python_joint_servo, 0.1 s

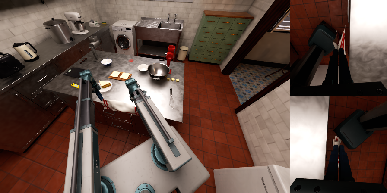R joints 3 19 23 -5 -107 -50, 422 -205 118, -30 -6 -95, -70 70 17, 3. L joints -9 147 149 7 -106 -124, 668 40 118, -29 -7 -95, 69 -70 -16, 3. Torso joints 756. Camera 28 -38 801, 54 -31 -78, -49 -87 0
right.servo_j([0.044, 0.019, 0.023, -0.081, -1.870, -0.865])
right.gripper.move(0.003)
left.servo_j([-0.163, 0.147, 0.149, 0.123, -1.850, -2.159])
left.gripper.move(0.003)
torso.move(0.756)

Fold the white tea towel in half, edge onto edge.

right.servo_j([0.044, 0.019, 0.023, -0.080, -1.867, -0.865])
right.gripper.move(0.000)
left.servo_j([-0.164, 0.147, 0.148, 0.121, -1.846, -2.159])
left.gripper.move(0.000)
torso.move(0.728)
